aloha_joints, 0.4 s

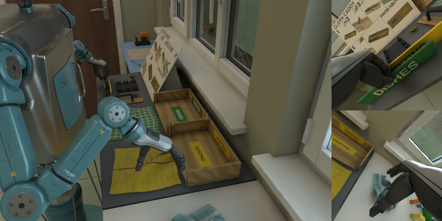R joints 15 30 -14 133 18 -96 30, 426 -239 189, 0 0 -100, 100 0 0, 96, tips 15 -12 123, 21 106 124, 4 106 125. L joints -40 28 66 74 90 -58 -64, 88 682 57, 7 2 -100, -96 -27 -7, 2, tips 15 -39 123, 21 -55 124, 4 -56 125. Torso joints 331. Base. Camera 447 -845 735, 0 86 -51, 100 -2 -2
[-0.697, 0.490, 1.159, 1.292, 1.570, -1.016, -1.120, 0.02, 0.015, -0.039, 0.123, 0.021, -0.055, 0.124, 0.004, -0.056, 0.125, 0.260, 0.523, -0.242, 2.328, 0.321, -1.683, 0.521, 1.00, 0.015, -0.012, 0.123, 0.021, 0.106, 0.124, 0.004, 0.106, 0.125, 0.331, 0.000, 0.000, 0.000]

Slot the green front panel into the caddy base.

[-0.712, 0.489, 1.169, 1.316, 1.570, -1.022, -1.100, 0.00, 0.016, -0.046, 0.121, 0.021, -0.050, 0.122, 0.004, -0.053, 0.123, 0.259, 0.524, -0.241, 2.328, 0.322, -1.683, 0.520, 1.00, 0.015, -0.012, 0.123, 0.021, 0.106, 0.124, 0.004, 0.106, 0.125, 0.331, 0.000, 0.000, 0.000]
